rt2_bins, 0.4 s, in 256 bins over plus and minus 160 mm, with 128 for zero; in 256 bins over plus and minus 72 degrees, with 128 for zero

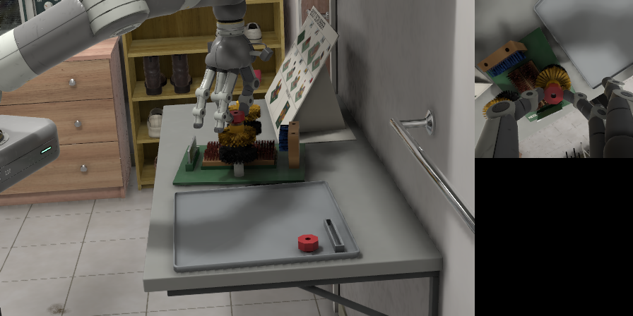R 460 407 169, 0 0 -100, -28 -96 0, 31, tips 0 -29 175, 30 97 176, 0 25 177, -30 95 176. Camera 1124 -1166 690, -37 86 -35, 93 37 -5

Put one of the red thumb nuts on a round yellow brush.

0 128 128 127 128 128 140 194 128 114 132 128 128 128 128 150 135 128 128 128
